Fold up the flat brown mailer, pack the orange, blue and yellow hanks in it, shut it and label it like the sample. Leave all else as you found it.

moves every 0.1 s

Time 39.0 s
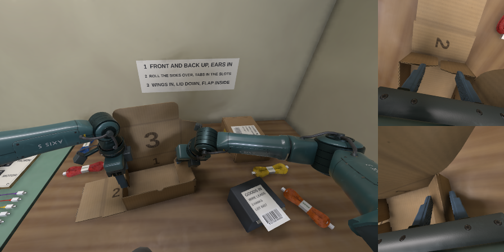C538 R495623355470586541595521525034e583571314 L447618332500600502474498596062e395547279

R500522501505500479490
R503513502503499486486
R503506501500499495490
R505504501499500499490
R507503502499500499490
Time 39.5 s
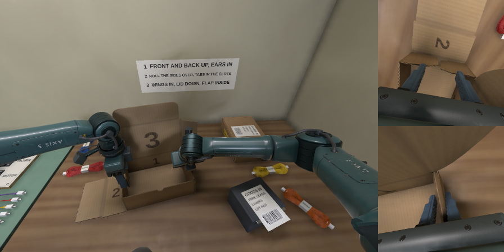C538 R496628356487588546597501526018e577571316 L447618332500600502474498596062e395547279

R506504502499500499491
R505506501
R503511501
R503517501
R503526501499501498497
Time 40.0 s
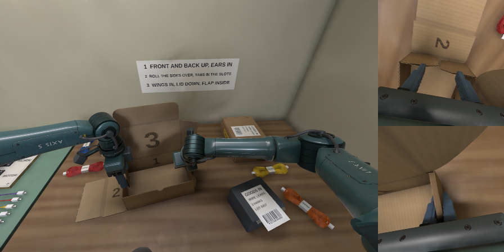C538 R497629356486587547596501526010e578571316 L447618332500600502474498596062e395547280

R503530500
R503529500
R503529499
hold
hold
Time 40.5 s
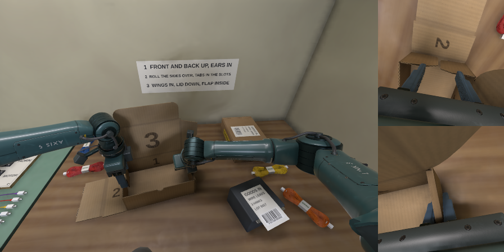C538 R497631357486587547597501526009e577573316 L447619333500600502474498596062e395548280

hold
hold
R502526500499501498507
R501525500
R501526500
